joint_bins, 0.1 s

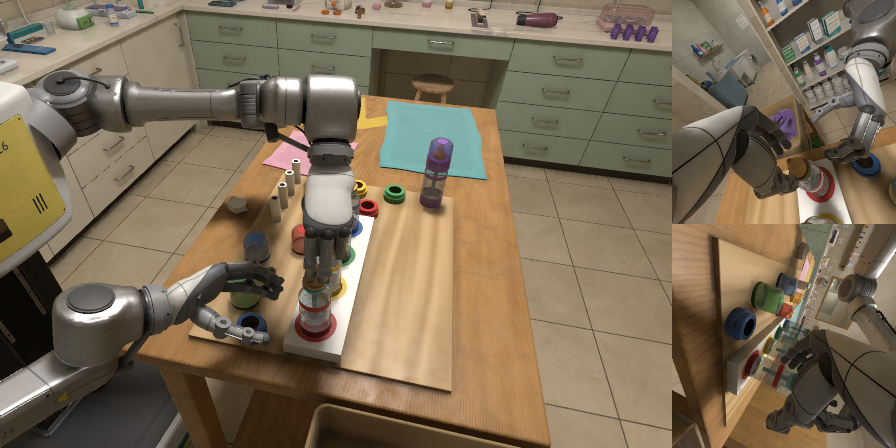R joints 76 59 -88 123 -4 -26 13, 637 -10 982, 90 22 -37, -25 97 -5, 78, tips 11 4 134, 25 98 136, 6 98 135, -11 99 131. L joints 77 44 -44 92 93 -77 -4, 694 60 1049, -3 -4 -100, -39 92 -3, 39, tips 14 -21 134, 25 -76 136, 7 -76 135, -11 -46 64. Torso joints 625. Base. Camera 858 -357 1499, -24 73 -64, 94 33 2

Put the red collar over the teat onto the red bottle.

124 119 131 121 124 128 128 191 128 128 128 128 128 128 128 128 128 128 128 128 128 134 130 131 128 126 133 142 128 131 128 128 125 128 128 125 128 128 128 129 128 128 128 128
